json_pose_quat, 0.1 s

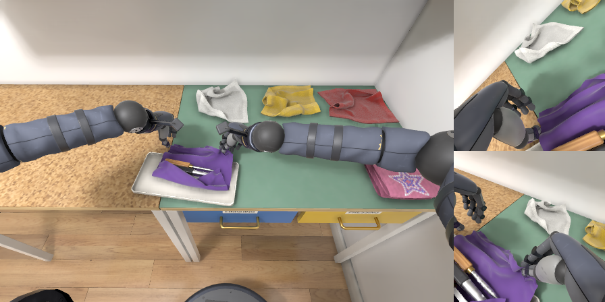R 555 53 864, -4 41 -91, 98 17 3, 0, tips 14 44 125, 22 54 127, 4 53 127, -13 47 122, -27 49 109. L 580 233 861, 1 0 -100, -100 9 -1, 27, tips 15 -26 124, 21 -68 126, 4 -69 126, -13 -68 122, -27 -71 109. Base. Head 5 52. Camera 125 7 1402, 61 5 -79, 9 -100 0
{"right": {"position": [0.555, 0.053, 0.864], "rotation": [0.150, -0.627, -0.750, -0.148], "gripper": 0.000, "thumb": [0.014, 0.044, 0.125], "index": [0.022, 0.054, 0.127], "middle": [0.004, 0.053, 0.127], "ring": [-0.013, 0.047, 0.122], "little": [-0.027, 0.049, 0.109]}, "left": {"position": [0.580, 0.233, 0.861], "rotation": [0.003, -0.673, 0.740, -0.003], "gripper": 0.027, "thumb": [0.015, -0.026, 0.124], "index": [0.021, -0.068, 0.126], "middle": [0.004, -0.069, 0.126], "ring": [-0.013, -0.068, 0.122], "little": [-0.027, -0.071, 0.109]}, "base": [0.000, 0.000, 0.000], "head": [0.086, 0.906]}

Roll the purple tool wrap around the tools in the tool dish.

{"right": {"position": [0.561, 0.045, 0.862], "rotation": [0.174, -0.601, -0.765, -0.152], "thumb": [0.017, 0.069, 0.115], "index": [0.020, 0.037, 0.120], "middle": [0.005, 0.045, 0.123]}, "left": {"position": [0.567, 0.210, 0.868], "rotation": [-0.014, -0.673, 0.740, 0.009], "gripper": 0.020, "thumb": [0.015, -0.030, 0.124], "index": [0.021, -0.064, 0.125], "middle": [0.004, -0.066, 0.125], "ring": [-0.013, -0.064, 0.122], "little": [-0.027, -0.067, 0.109]}}
